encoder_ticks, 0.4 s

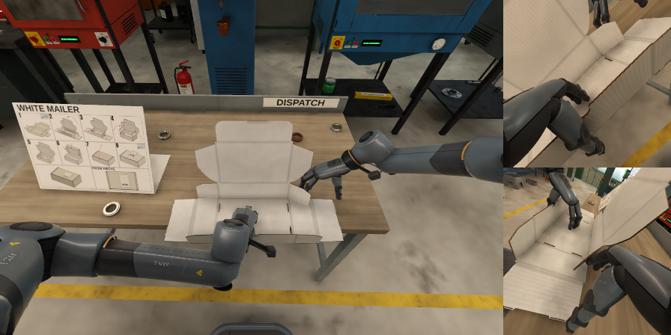R joints 74 59 -121 67 -9 52 78, 533 -232 843, -23 4 -97, 19 98 0, 96, tips 17 -13 122, 29 106 123, 6 107 124, -18 107 121. L joints 39 43 -90 120 2 -74 92, 402 10 819, -3 1 -100, -98 18 3, 84, tips 16 1 124, 28 -95 125, 6 -103 123, -17 -92 121. Torso joints 712. Base. Head 0 50. Camera 125 -1 1463, 64 0 -76, 0 -100 0
2886,2714,671,2815,1945,2636,2939,96,17,-13,122,29,106,123,6,107,124,-18,107,121,2492,2540,1024,3410,2068,1207,3097,84,16,1,124,28,-95,125,6,-103,123,-17,-92,121,712,0,0,2048,2048,2617

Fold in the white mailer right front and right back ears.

2940,2727,678,2938,1866,2574,2926,96,17,-13,121,29,107,124,6,107,125,-18,107,121,2493,2539,1026,3402,2098,1218,3087,82,16,1,124,28,-95,125,6,-101,125,-17,-93,121,712,0,0,2048,2048,2617
